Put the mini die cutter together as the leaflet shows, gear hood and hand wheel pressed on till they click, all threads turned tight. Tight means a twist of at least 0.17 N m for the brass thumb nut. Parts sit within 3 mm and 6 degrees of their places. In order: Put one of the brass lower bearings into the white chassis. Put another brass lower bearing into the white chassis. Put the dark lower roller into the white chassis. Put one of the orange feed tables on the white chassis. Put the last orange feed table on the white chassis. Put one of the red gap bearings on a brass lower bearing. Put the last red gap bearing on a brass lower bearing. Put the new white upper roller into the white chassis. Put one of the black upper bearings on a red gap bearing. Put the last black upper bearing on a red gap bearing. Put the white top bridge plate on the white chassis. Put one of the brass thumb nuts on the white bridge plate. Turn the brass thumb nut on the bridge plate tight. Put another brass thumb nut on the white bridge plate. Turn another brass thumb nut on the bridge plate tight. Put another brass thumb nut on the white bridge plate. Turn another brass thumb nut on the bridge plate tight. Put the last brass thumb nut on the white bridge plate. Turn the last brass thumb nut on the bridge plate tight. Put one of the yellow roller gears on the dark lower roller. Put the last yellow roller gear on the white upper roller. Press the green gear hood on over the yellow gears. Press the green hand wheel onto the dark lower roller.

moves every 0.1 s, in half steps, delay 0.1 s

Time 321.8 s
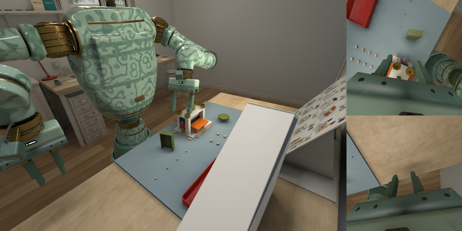C529 R423575317500600500426500432034e355506338 L501578393487596476412500548062e544543467

L441512435530486485500
L455520450523490489500
L469528471515494493500
L487520488
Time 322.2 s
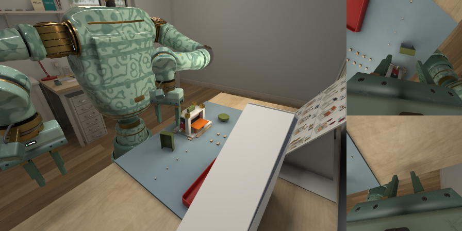C529 R423575317500600500426500432034e355506337 L489581380499600497408501539065e531533441

L497508498
hold
hold
L497516500
